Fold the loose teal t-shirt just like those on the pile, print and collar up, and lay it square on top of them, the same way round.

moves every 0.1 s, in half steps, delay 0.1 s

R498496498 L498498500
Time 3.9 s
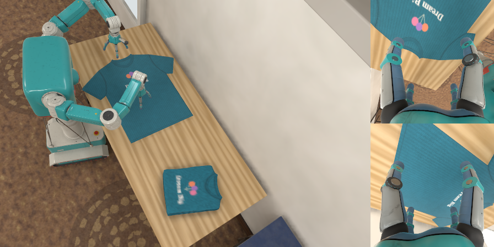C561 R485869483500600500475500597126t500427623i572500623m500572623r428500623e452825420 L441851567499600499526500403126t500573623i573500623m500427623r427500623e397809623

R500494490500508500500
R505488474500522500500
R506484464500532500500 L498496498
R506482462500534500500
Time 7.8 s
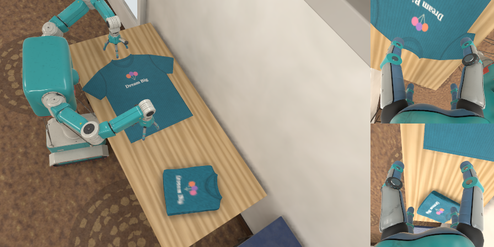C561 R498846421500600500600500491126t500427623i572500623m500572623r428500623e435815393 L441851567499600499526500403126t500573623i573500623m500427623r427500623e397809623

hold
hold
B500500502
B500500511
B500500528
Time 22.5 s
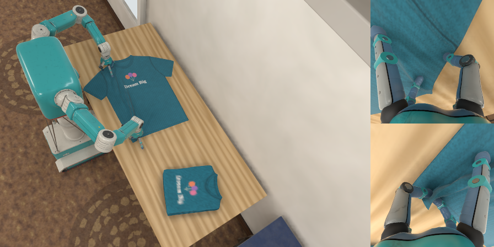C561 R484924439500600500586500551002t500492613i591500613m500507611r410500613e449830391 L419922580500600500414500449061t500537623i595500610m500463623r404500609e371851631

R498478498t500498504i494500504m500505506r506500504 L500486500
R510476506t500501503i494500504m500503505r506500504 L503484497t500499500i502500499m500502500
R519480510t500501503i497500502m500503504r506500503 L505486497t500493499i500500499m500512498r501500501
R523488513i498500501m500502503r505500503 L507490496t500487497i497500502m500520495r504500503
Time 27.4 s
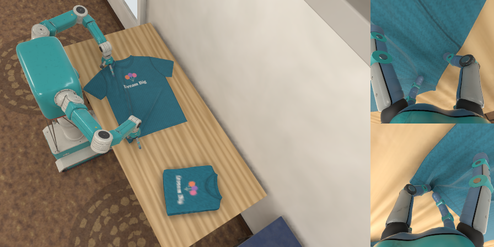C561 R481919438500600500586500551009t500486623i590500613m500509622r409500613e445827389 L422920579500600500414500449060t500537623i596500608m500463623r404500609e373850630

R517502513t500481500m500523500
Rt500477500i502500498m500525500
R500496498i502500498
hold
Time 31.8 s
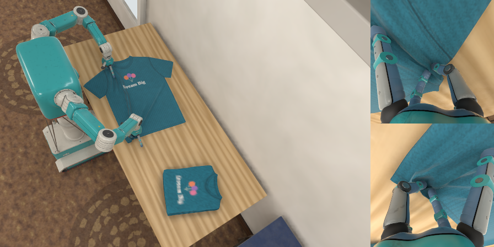C561 R482922443500600500586500551005t500477623i596500608m500496624r406500610e449830391 L422922580501600500414501449005t500507624i595500610m500488624r404500608e373851630

Rt500517493i495500504m500479484r505500504 Lt500483489i496500503m500525484r505500504
Ri495500504r504500503 Li494500505m500525484r505500504
Ri495500504r503500502 Li494500504r505500504
Ri494500504r502500501 Lt500484489i495500504m500524484r505500504
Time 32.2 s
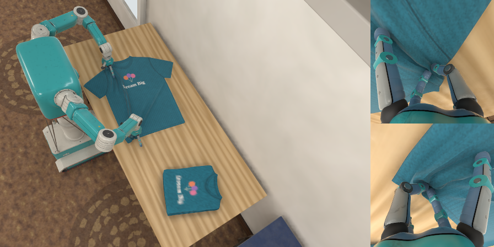C561 R482922443500600500586500551000t500481622i590500613m500494622r413500616e449830391 L422922580501600500414500449002t500506623i590500614m500490623r409500612e373851630

Ri494500504 Li494500504r506500504
Ri494500504r499500499 Li494500504r506500504
Ri494500503 Li497500502r506500504
Ri494500503r497500498 Li497500502r506500503
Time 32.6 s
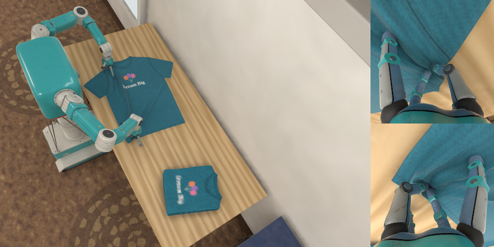C561 R482922443500600500586500551000t500481622i584500618m500494622r419500620e449830391 L422922580500600500414500449002t500506623i584500618m500490623r415500617e373851630

Ri495500503 Lr506500503
Ri495500503 Li499500501
Lr505500502
Ri498500501 Li501500499
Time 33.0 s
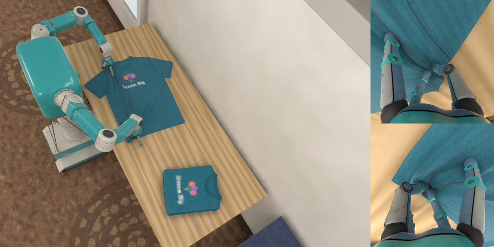C561 R482922443500600500586500551000t500481622i578500621m500494622r418500620e449830391 L422922580500600500414500449002t500506623i583500619m500490623r421500620e373851630

Li502500499
R498506498 L498502500
R498498498i499500500 L498494500
R498488498 L498484500
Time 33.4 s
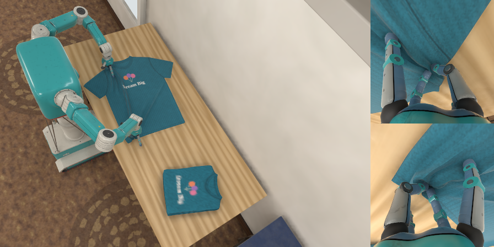C561 R482922443500600500586500551000t500481622i577500622m500494622r418500620e449830391 L422922580500600500414500449002t500506623i583500619m500490622r424500621e373851630

R500476498i499500500 L498474500
R502466498t500515492m500479484 L496466501
R504460499 L494460499
R504466499 L494466499
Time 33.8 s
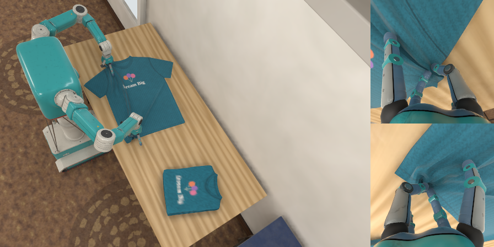C561 R482917442500600500586500551000t500481622i575500622m500494622r418500619e448828390 L421917580500600500414500449002t500506623i584500618m500490622r425500621e373848630

R500482500 L498480500
hold
hold
hold
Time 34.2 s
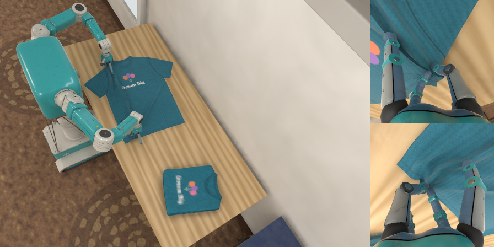C561 R483914442500600500586500551000t500481622i575500622m500494622r418500619e447827390 L421913580500600500414500449002t500506623i584500618m500490622r425500621e372846631

hold
L498498498
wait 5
R501512496
R503526493
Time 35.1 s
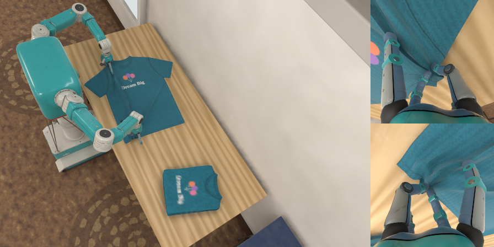C561 R483914442500600500586500551000t500481622i575500622m500494622r418500619e447827390 L421913580500600500414500449002t500506623i584500618m500490622r425500621e372846631

R503530493
R501526496r497500498
R500516498t500511495i505500498m500489492r496500498
Rt500503499i512500494m500511500r491500493
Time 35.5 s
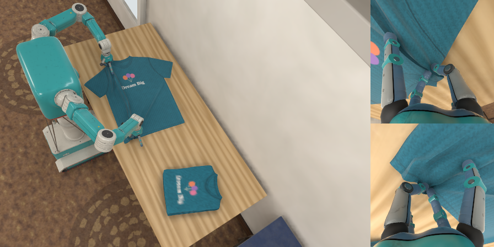C561 R484921441500600500586500551000t500481622i576500622m500494622r417500619e448829391 L421913580500600500414500449002t500506623i584500618m500490622r425500621e372846631

Rt500498501i515500491m500528503r493500495
R498496498t500495502i512500492m500528500r489500492
R498492498i509500493
R500488500t500498500i507500494m500510499
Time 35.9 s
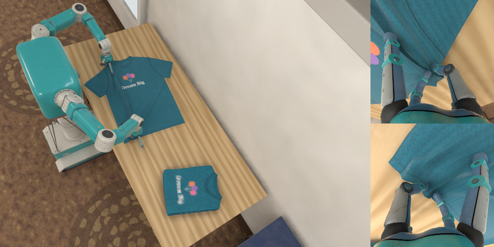C561 R483921441500600500586500551023t500479623i590500613m500516623r407500611e449830391 L421913580500600500414500449002t500506623i584500618m500490622r425500621e372846631

R500484500
R498480498
R495478497r498500498
R491476496t500504500m500497500
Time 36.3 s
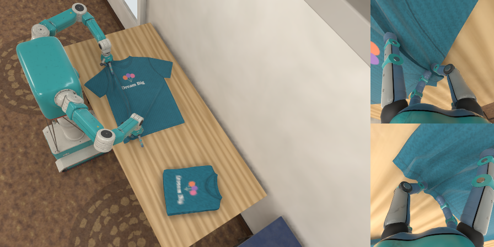C561 R483918441500600500586500551030t500478623i596500609m500522623r406500610e448828390 L421913580500600500414500449002t500506623i584500618m500490622r425500621e372846631

R482480492m500496500
R472486486t500504500
R465492481t500504500m500496500
R460498478t500504500m500496500
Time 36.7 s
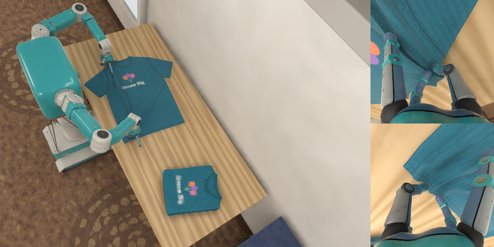C561 R479914439500600500586500551022t500483623i596500608m500519623r406500610e444825388 L421913580500600500414500449002t500506623i584500618m500490622r425500621e372846631

R458502479t500504500m500496500
R460506478t500504500m500496500
R467510481t500504500m500495500
R474512483t500504500m500495500
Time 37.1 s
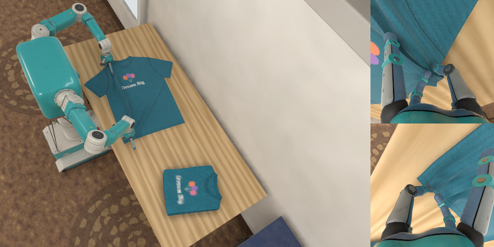C561 R470915434500600500586500551013t500488623i596500608m500514623r406500610e438822385 L421913580500600500414500449002t500506623i584500618m500490622r425500621e372846631

R481514488t500504500m500495500
R486512493t500504500m500495500
R493506495t500504500m500495500
Rt500504500m500495500
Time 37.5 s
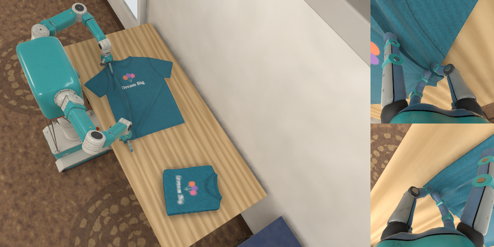C561 R467919432500600500586500551003t500493623i596500608m500509623r406500610e436821384 L421913580500600500414500449002t500506623i584500618m500490622r425500621e372846631

Rt500504500m500495500
Rt500504498i500500501m500493496
Rt500510494i497500503m500484490r501500500
Rt500511493i495500504m500483489r505500504
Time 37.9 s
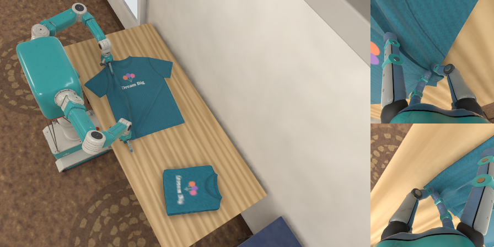C561 R467919432500600500586500551000t500495623i596500608m500505623r406500610e436821384 L421913580500600500414500449002t500506623i584500618m500490622r425500621e372846631

R498502500t500504498i495500504m500494497r507500506
R498512502t500503499i495500504m500495498r503500502
R499518504t500503498i495500504r499500499
R498518502t500503498i494500504m500495497
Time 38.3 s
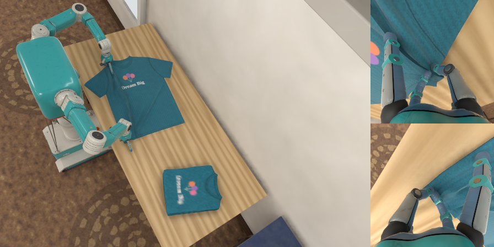C561 R467921432500600500586500551000t500495623i590500613m500505623r413500616e437822384 L421913580500600500414500449002t500506623i584500618m500490622r425500621e372846631

R498512500t500509494i497500502m500486491r501500500
R495506497t500515490i497500502m500480485r503500502
R490506492t500516489i495500503m500477483r506500504
R482506485t500517489i494500503r506500503
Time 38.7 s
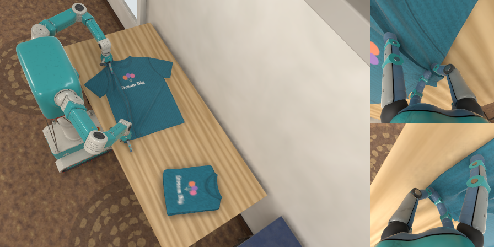C561 R467922433500600500586500551000t500496622i586500617m500504622r413500616e438823385 L421913580500600500414500449002t500506623i584500618m500490622r425500621e372846631

R475506481i494500503r506500503
R472506477i494500503r505500503
R470506476r505500503
R470506476i496500502r505500502
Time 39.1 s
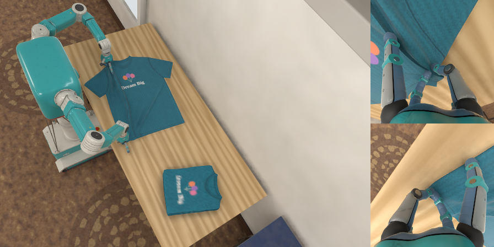C561 R462922429501600500586499551000t500497622i579500620m500504622r420500620e435821383 L421913580500600500414500449002t500506623i584500618m500490622r425500621e372846631

R472506477r503500501
R475506479r502500501
R480502484
R488494490
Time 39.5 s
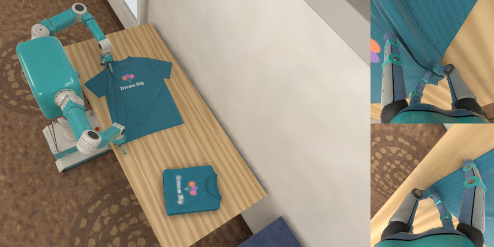C561 R458922425500600500586500551000t500497622i576500622m500504622r424500622e431817382 L421913580500600500414500449002t500506623i584500618m500490622r425500621e372846631

R494484493t500512492i502500499m500481487r499500499
R500474498t500494498i510500495m500501496r490500495
R503472503t500478501i512500494m500524501r483500490 L498498500
R510476508t500470501i515500491m500533501r485500490
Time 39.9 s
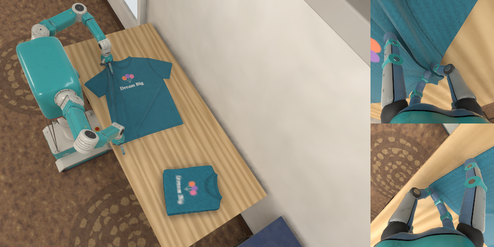C561 R457919425500600500586500551000t500493622i581500619m500504621r419500619e429815382 L421913580500600500414500449002t500506623i584500618m500490622r425500621e372846631

R517482513t500474501i510500493r488500491
R522488516
R524492515i503500497m500507500
R526494517t500498500i503500497
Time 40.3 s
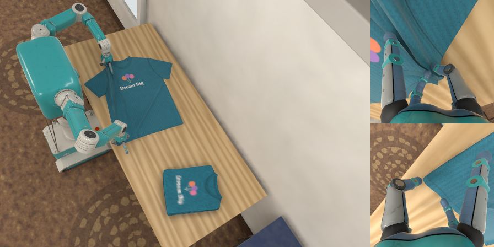C561 R461916428500600500586500551057t500464623i593500612m500535623r404500609e429815382 L421913580500600500414500449002t500506623i584500618m500490622r425500621e372846631

R527496519i503500497
R527496519i503500497
R527498519
R524500517
